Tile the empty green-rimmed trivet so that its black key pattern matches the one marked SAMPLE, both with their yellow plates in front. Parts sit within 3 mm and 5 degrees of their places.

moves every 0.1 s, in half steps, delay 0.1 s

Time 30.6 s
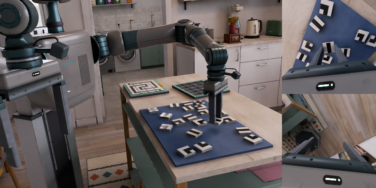C518 R444564370500600500455500411128e362493361 L570612496500600499439500421047e554528573

L523502648502466501500
L524502647500466500500e456496644
L523502645499464502500e450494640
L523502645499464502500
L522502647502464501500
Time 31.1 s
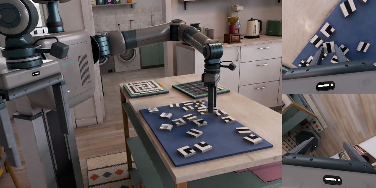C518 R444564370500600500455500411128e362493361 L574612525500600499459499409047e548528599

L522502647502466501500
L522502647502466501500
L523502645502466501500
L524500647502464501500
L524500647502464501500e423510600
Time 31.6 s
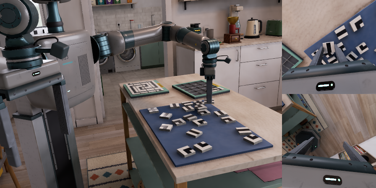C518 R444564370500600500455500411128e362493361 L578612553500600499482499402047e537530621

L523502648502464501500e418508597
L524502647500466500500e422510587
L523502645501466498500
L523500645501466498500
L523502645503466499500
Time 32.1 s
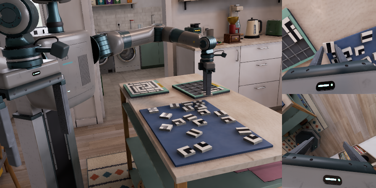C518 R444564370500600500455500411128e362493361 L582611582500600499505499400047e524532636

L521508637502464501500
L519514626502466501500
L516522605502468501500
L513526581503472499500
L509526554501480498500
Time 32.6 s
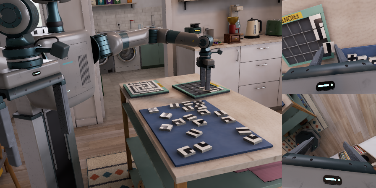C518 R444564370500600500455500411128e363493361 L586613607499600499528499404047e515535645

L506522531501488498500
hold
hold
hold
hold
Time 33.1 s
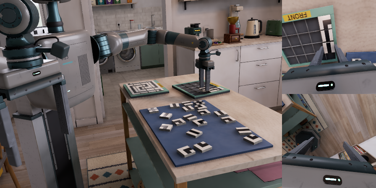C518 R444564370500600500455500411128e363493361 L586616613500600499535499406047e513536647

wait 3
L502502497
hold
hold
L499510497
L499518497502500501500
L499522497
L501522498
L502518497
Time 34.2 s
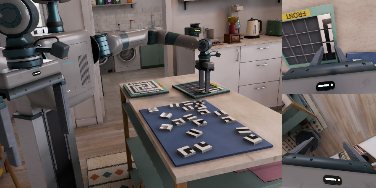C518 R444564370500600500455500411128e363493361 L586618612500600500535500406047e513537646

L502516497500500500513
hold
L501508498
hold
L503502499
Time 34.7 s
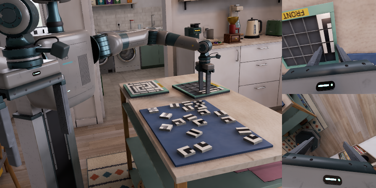C518 R444564370500600500455500411128e363493361 L586620612500600500535500406060e514537646

L503488499
L502474497
L503464481500498500500
L503464459
L507468428500496500500
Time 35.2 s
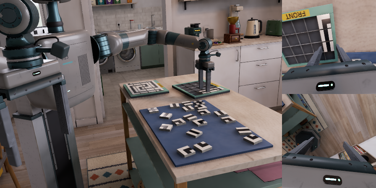C518 R444564370500600500455500411128e363493361 L586616611500600500535500406060e514537646

L509476400e526482476
L512486375502496501500e541480465
L512494361502496501500e551478452
L512498354499496502500e557480444
L513502352499496502500e555478440
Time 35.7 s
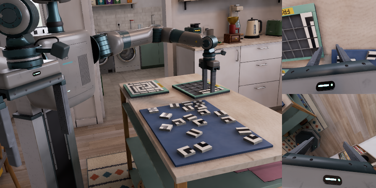C518 R444564370500600500455500411128e363493361 L588612590500600501538501407060e522533639

L512502349499496502500
L512502349500496500500
L512502349500496500500
L512504349498496499500
L512504349498496499500
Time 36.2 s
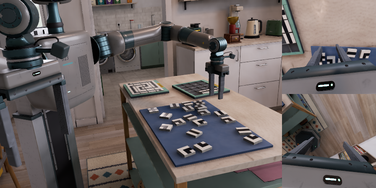C518 R444564370500600500455500411128e363494362 L590612561499600501540501408060e536530622

L512504349498496499500
L515502349500496500500e548484400
L514504350500496500500e545484393
L515502349500496500500
L512504349498496499500
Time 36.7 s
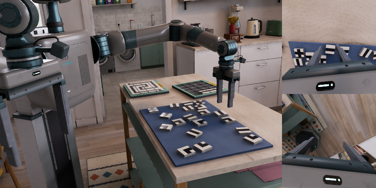C518 R444564370500600500455500411128e362493362 L593612532500600501543501410060e548528601

L512504349498496499500
L514504350498496499500
L515504349500496500500
L515504349500496500500
L513504348498496499500
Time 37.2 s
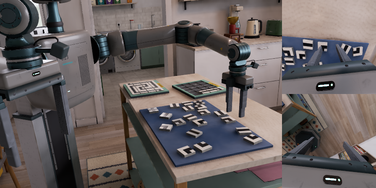C518 R444564370500600500455500411128e362493362 L595612503499600500545501411060e554529575

L514504350498496499500
L513510359498496499500
L512516371498496499500
L512522392
L511528416499496497500
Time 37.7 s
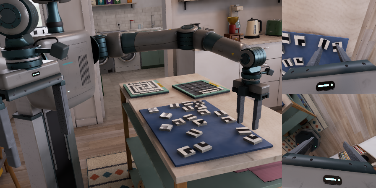C518 R444564370500600500455500411128e362493362 L597613475499600500548501412060e554533546

L511526445
L510524468
hold
L506512494500500500500
L505506496
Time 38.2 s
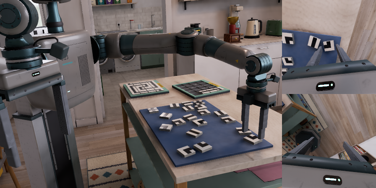C518 R444564370500600500455500411128e362493362 L597617466500600500549500413060e552537533

hold
hold
hold
L506516502
L509528504
L509532504
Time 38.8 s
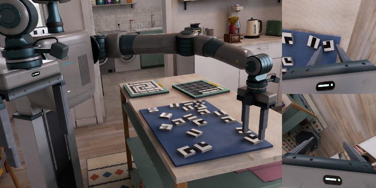C518 R444564370500600500455500411128e362493362 L597617466500600500549500413060e552537533

L508526503
L504518501
hold
hold
L506504499500500500460
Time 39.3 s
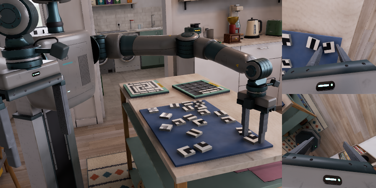C518 R444564370500600500455500411128e362493362 L598621466500600500549500413060e552540533

L506504499500500500460
L506504499500500500460
L506504499500500500490
L506502499500500500490
L506488499500502500490
L504474501
